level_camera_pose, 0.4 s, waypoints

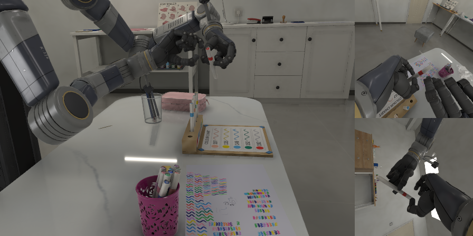R 64 98 841, 90 4 -43, 35 -65 68, 14, tips 17 27 107, 18 68 108, 6 44 75, -10 40 66, -21 39 59. L 92 143 853, -47 64 -61, -84 -13 52, 1, tips 17 -34 106, 19 -56 108, 7 -45 63, -10 -42 57, -21 -42 52. Base. Camera 404, -1 33 95, 100 3 0
R516525460590504457535435568014t500500500i500500500m500500500r500500500l500500500 L523536463453564439416487552001t500500500i500500500m500500500r500500500l500500500 B500500500

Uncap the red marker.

R523525456590505458535433566014m501500499l500500499 L523536463453564439416487552000t500496499i501505497m500501500
